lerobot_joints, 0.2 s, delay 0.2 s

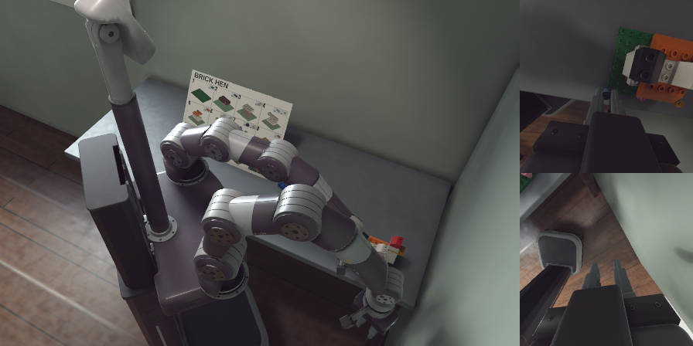R joints 36 10 42 87 -1 40 -55, 366 -412 171, 0 -1 -100, 34 -94 1, 27. L joints -46 59 19 56 -18 47 102, 453 -151 48, 16 16 -97, 68 -73 -1, 14. Torso joints 670. Base. Camera -37 -728 1252, 23 62 -75, 94 -34 0
{"right_j1.pos": 35.8, "right_j2.pos": 10.0, "right_j3.pos": 42.1, "right_j4.pos": 87.5, "right_j5.pos": -0.6, "right_j6.pos": 40.1, "right_j7.pos": -55.1, "right_grip.pos": 29, "left_j1.pos": -46.3, "left_j2.pos": 59.1, "left_j3.pos": 19.3, "left_j4.pos": 56.2, "left_j5.pos": -17.8, "left_j6.pos": 46.9, "left_j7.pos": 101.7, "left_grip.pos": 15, "t1.pos": 669.5, "forward.pos": 0.0, "left.pos": 0.0, "turn_left.pos": 0.0}

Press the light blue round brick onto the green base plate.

{"right_j1.pos": 35.7, "right_j2.pos": 10.0, "right_j3.pos": 42.1, "right_j4.pos": 87.5, "right_j5.pos": -0.6, "right_j6.pos": 40.1, "right_j7.pos": -55.1, "right_grip.pos": 29, "left_j1.pos": -46.4, "left_j2.pos": 62.9, "left_j3.pos": 17.5, "left_j4.pos": 52.6, "left_j5.pos": -17.3, "left_j6.pos": 48.4, "left_j7.pos": 101.1, "left_grip.pos": 0, "t1.pos": 669.6, "forward.pos": 0.0, "left.pos": 0.0, "turn_left.pos": 0.0}
